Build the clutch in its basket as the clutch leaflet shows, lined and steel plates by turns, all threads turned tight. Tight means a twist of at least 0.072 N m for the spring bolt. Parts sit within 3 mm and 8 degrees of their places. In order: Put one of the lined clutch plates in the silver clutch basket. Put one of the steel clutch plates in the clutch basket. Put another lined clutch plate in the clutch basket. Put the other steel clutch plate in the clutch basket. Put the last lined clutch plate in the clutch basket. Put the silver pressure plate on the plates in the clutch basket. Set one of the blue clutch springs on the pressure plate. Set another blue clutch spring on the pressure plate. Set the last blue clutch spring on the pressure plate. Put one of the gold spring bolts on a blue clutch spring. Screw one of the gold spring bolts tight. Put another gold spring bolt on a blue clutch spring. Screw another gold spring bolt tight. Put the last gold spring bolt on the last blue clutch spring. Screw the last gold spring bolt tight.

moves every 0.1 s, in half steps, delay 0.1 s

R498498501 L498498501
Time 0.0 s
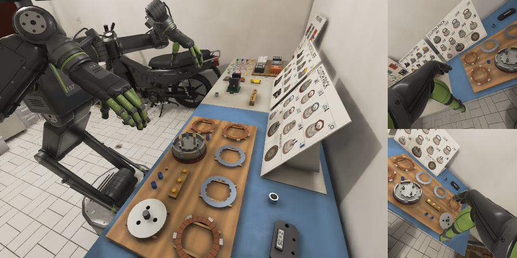C537 R454556342499600500596501472096t515488623i521606624m504606625r487607622l472604602e382549305 L488556438500600499404500528096t515512623i521394624m504394625r487393622l472396602e450540514

B504500501
B514500503
B527501506
B539502509
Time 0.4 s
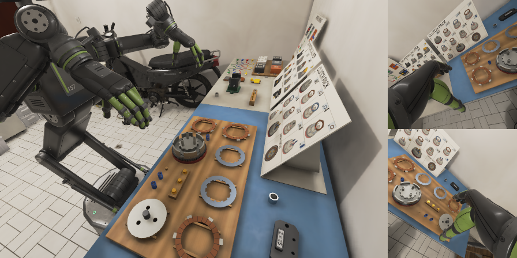C537 R457556342500600500596500473096t515488623i521606624m504606625r487607622l472604602e385549305 L491556438500600499404501528096t515512623i521394624m504394625r487393622l472396602e452540514

B546502510
B548501510
B544501509
B535501508
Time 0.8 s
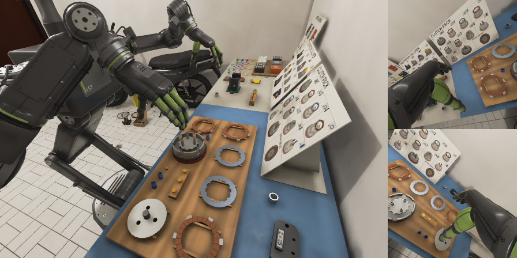C537 R481557340499600501597501476096t515488623i521606624m504606625r487607622l472604602e406549302 L512557437499600500403500525096t515512623i521394624m504394625r487393622l472396602e468540512

B523501505
hold
hold
hold
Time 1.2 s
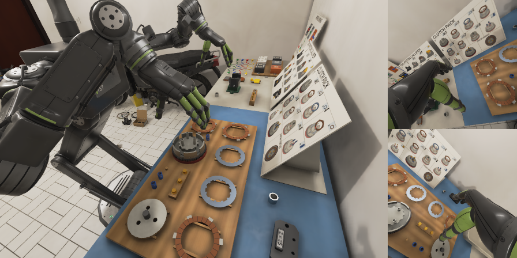C537 R489557339499600500597501477096t515488623i521606624m504606625r487607622l472604602e418549299 L519557437500600499403500524096t515512623i521394624m504394625r487393622l472396602e477540512

hold
hold
hold
hold
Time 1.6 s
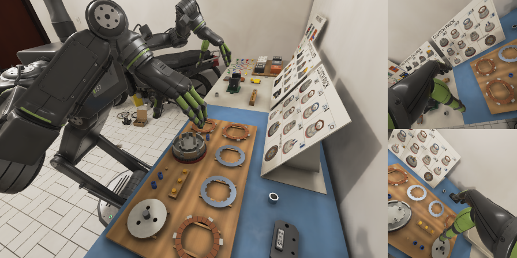C537 R488556340499600501597501477096t515488623i521606624m504606625r487607622l472604602e418549300 L518556437500600500403500524096t515512623i521394624m504394625r487393622l472396602e476540511

hold
hold
Rm500499500
Ri498500500m500485500r500492501l500499501 L500500500
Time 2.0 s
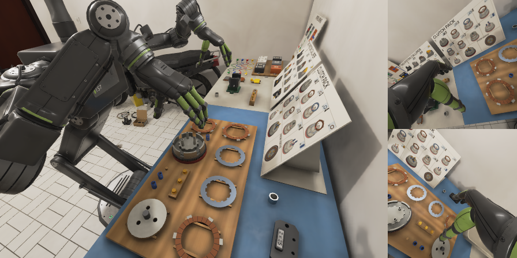C537 R488556340499600500597501477096t515488623i521606624m504606625r487607622l472604602e418549300 L518556437500600499403500524096t515512623i521394624m504394625r487393622l472396602e477540511

R501500502i496500500m500453485r500462496l502480507
Ri495500500m501446465r502438471l505448498
R498498501m502460454r503448450l507439471
Ri498500500m502484466r503476452l505461452
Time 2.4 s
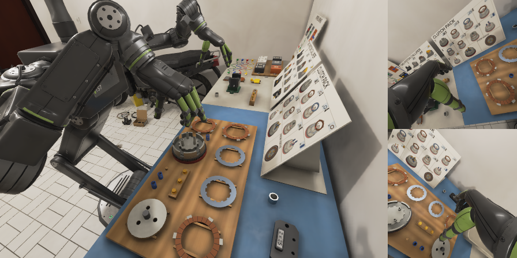C537 R489557340499600501597501477076t515488623i517605624m505552599r488551604l475563606e418549300 L519557437500600500403500524096t515512623i521394624m504394625r487393622l472396602e477540511

Rl502488465
Rm501499495l500500484
Rl500501495
R501498494t500511501i500489501m500500499 L500492517
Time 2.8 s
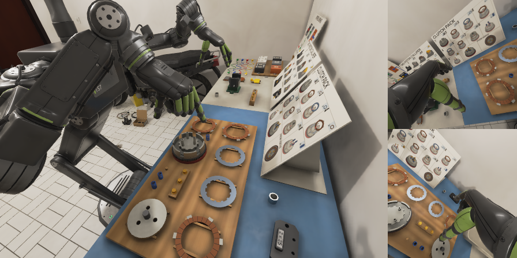C537 R488557340499600500597501477072t515488623i515605624m506544575r490540567l478538562e418549300 L518557437500600500403500524096t515512623i521394624m504394625r487393622l472396602e477540511

R503500483500502500500 L500484543
R509514470500504500500t500513500i500487499 L504478563
R514540457500506500500t500510496i500487488 L504476567
R518564444499506498500t500512490i500485483 L504476563
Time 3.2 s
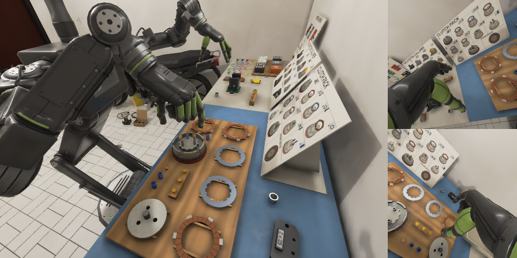C537 R490559335499600501597501475050t515502624i515590624m506544574r490540567l478539560e417549299 L519553446500600499403500524096t515512623i521394624m504394625r487393622l472396602e474540516

R520576436499508498500t501512484i501489486 L504478555
R519578432500508500500t501510487i502490494 L502480549
R520580433500508500500t501511492i501490499 L501484545
R521578435499508498500t501510497i501495500 L502486539
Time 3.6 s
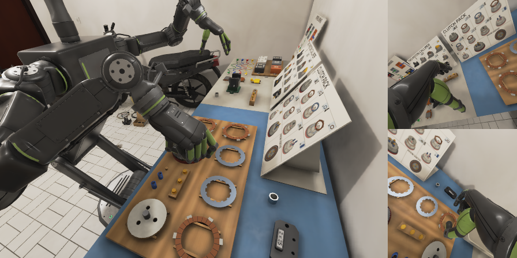C537 R495576321499600501595501470027t516517608i517573608m506544574r490540567l478539560e409555296 L520549458500600499403500524096t515512623i521394624m504394625r487393622l472396602e469540524

R521578435499508498500t500504499i500496500 L501488533
R521580435499508498500 L500490524
R520580433499508498500t500499500 L498494516
R520578433499508498500t500503500 L498496508
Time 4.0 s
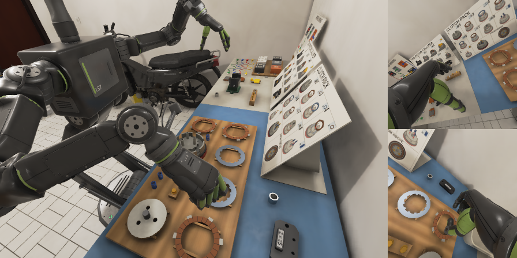C537 R500593307499600501593501464018t517523607i517568608m506544574r490540567l478539560e405560296 L521547464500600500403500524096t515512623i521394624m504394625r487393622l472396602e465539528

R521580435499508498500
R520574443499508498500t500500499i500498499
R514562457499506498500t501503499i501495498m500500498r500501498l501500498
R510548472499504498500t500501500i500498500m499500500r500500499l501500499 L498498501
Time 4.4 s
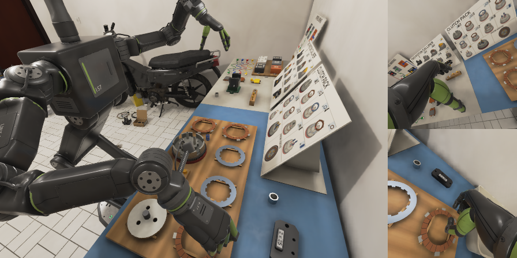C537 R505610293499600501591501459015t517525606i517566608m506544574r490540566l478539560e406565297 L521547465500600500403500523096t515512623i521394624m504394625r487393622l472396602e465539528

R505534487t500504499i500497499m500500499r500500498l500500499
R502518496t500500501i499503501m500500501r500500501l500500501
R498506501499500498500
R498500501t500499501
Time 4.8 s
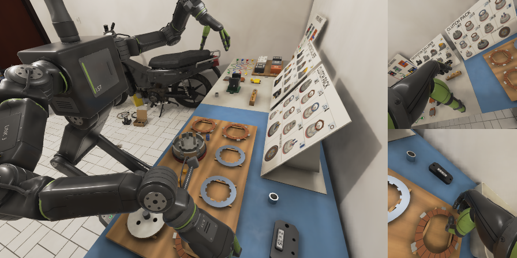C537 R506617290500600500591500458012t517528606i517565607m506544573r490540565l479539559e407568299 L521547465500600500403500523096t515512623i521394624m504394625r487393622l472396602e465539528

Ri500501500
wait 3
R498494504 L497496502
hold
hold
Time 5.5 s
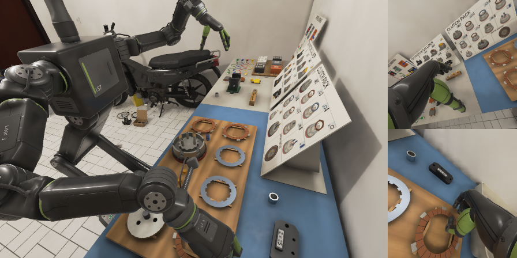C537 R506617291500600500591500458013t517527607i517567608m506544574r490540566l479539560e407568299 L521547465500600500403500524096t515512623i521394624m504394625r487393622l472396602e465539528

hold
R500514500500502500500
R500530500
R498530501500502500500
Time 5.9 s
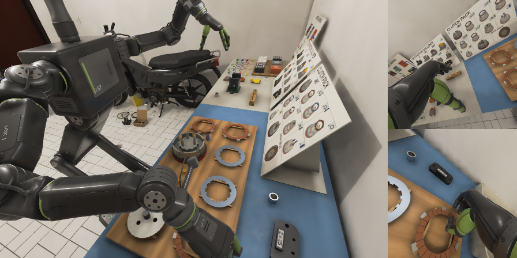C537 R506618291500600500590500457013t517527607i517567608m506544574r490540566l479539560e407568299 L521547465500600500403500524096t515512623i521394624m504394625r487393622l472396602e465539528

R499518498
R497508499
hold
hold
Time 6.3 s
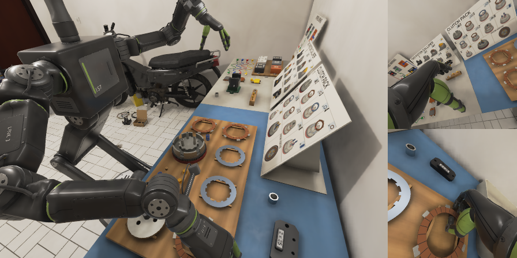C537 R506623291500600500590500456013t517527607i517567608m506544574r490540566l479539560e407570300 L521547465500600500403500523096t515512623i521394624m504394625r487393622l472396602e465539528

hold
Rt500505500i500495500
hold
Ri501495500
Ri501495500
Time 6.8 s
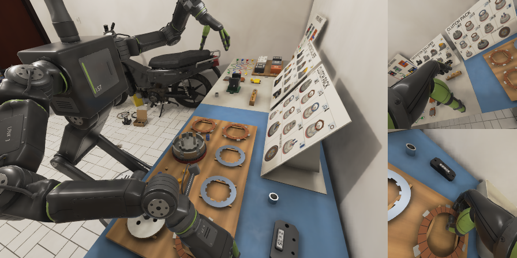C537 R506623291500600500590500456007t517531607i518563608m506544574r490540566l479539560e407570300 L521547465500600500403500523096t515512623i521394624m504394625r487393622l472396602e465539528

Ri501495500
Rt500502500i500495500
Rt501500499i500499499
Rt501506496i501494496m500500499r500500498l500500499
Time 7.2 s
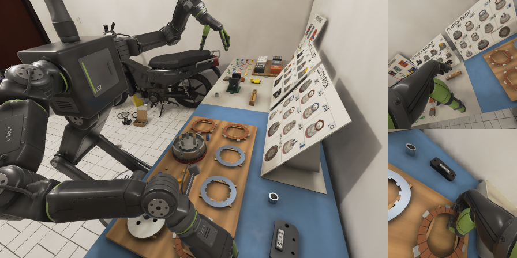C537 R506623291500600500590500456004t517532607i518558609m506544574r490540566l479539560e407570300 L521547465500600500403500523096t515512623i521394624m504394625r487393622l472396602e465539528

Rt502512493i503488492m500500497r500500497l500500497
Rt502516491i503485491l501500497
R498496501m500500497r500500497
R498492501t502516492i500485491m500500497r500500497l501501497
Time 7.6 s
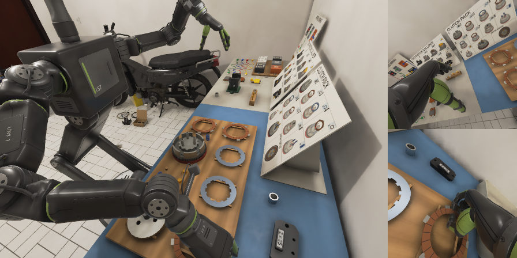C537 R506623290500600500590500456001t517535605i521557606m506544571r490540563l479539557e407570300 L521547465500600500403500523096t515512623i521394624m504394625r487393622l472396602e465539528

R498480501m500500497
R498466501m500500497r500500497l500500498
R498460501m500500497l500500498
R499462503t503516491m500500497r499501497l500500498
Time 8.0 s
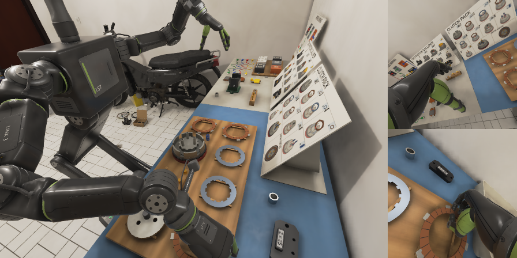C537 R506619290500600500590500456000t517535605i519557607m506544567r491540560l479540554e407569299 L521547465500600500403500523096t515512623i521394624m504394625r487393622l472396602e465539528

R498472501
Rm500501497l500501498
hold
Rr500501499l500501499
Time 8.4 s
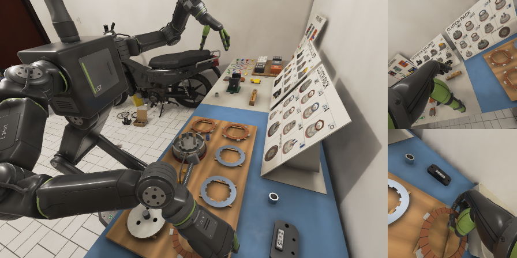C537 R506614291500600500590500456001t517535605i519557607m506544564r490541557l479541552e407567298 L521547465500600500403500523096t515512623i521394624m504394625r487393622l472396602e465539528

hold
R497490507500502500500
R495476518499506498500r500501499
R491466537498512497500
R485468563499518496500
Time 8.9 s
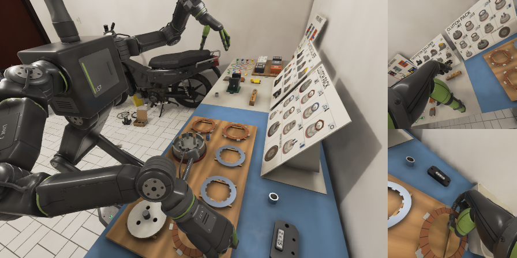C537 R506611293501600499589499454001t517535605i519557607m506545563r490542556l478541551e407566298 L521547465500600500403500523096t515512623i521394624m504394625r487393622l472396602e465539528

R482470584498526494500i503483490e507514507
R481470597498530494500t503517490i503483489
R480468603497532495500r500501500
R478468604496532493500
